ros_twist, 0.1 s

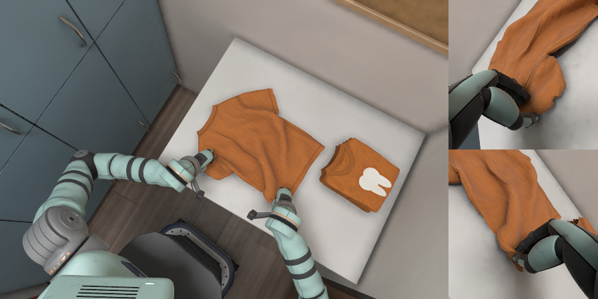R 456 -107 45, -17 -2 -98, 95 24 -17, 0, tips 14 35 103, 17 47 105, 3 45 104. L 420 139 17, -3 0 -100, -100 0 3, 24, tips 12 -21 104, 18 -57 106, 4 -58 106. Base. Camera 282 -43 1146, 18 14 -97, 62 -79 0

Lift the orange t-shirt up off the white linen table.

right_twist: {linear: {x: 0.000, y: 0.000, z: 0.000}, angular: {x: 0.00, y: 0.00, z: 0.00}}
right_gripper: {position: 0.000}
right_thumb: {thumb_x: 0.000, thumb_y: 0.000, thumb_z: 0.000}
right_index: {index_x: 0.000, index_y: 0.000, index_z: 0.000}
right_middle: {middle_x: 0.000, middle_y: 0.000, middle_z: 0.000}
left_twist: {linear: {x: -0.007, y: 0.004, z: -0.010}, angular: {x: 0.00, y: 0.00, z: 0.00}}
left_gripper: {position: 0.024}
left_thumb: {thumb_x: 0.000, thumb_y: 0.000, thumb_z: 0.000}
left_index: {index_x: 0.000, index_y: 0.000, index_z: 0.000}
left_middle: {middle_x: 0.000, middle_y: 0.000, middle_z: 0.000}
cmd_vel: {linear: {x: 0.000, y: 0.000}, angular: {z: 0.00}}
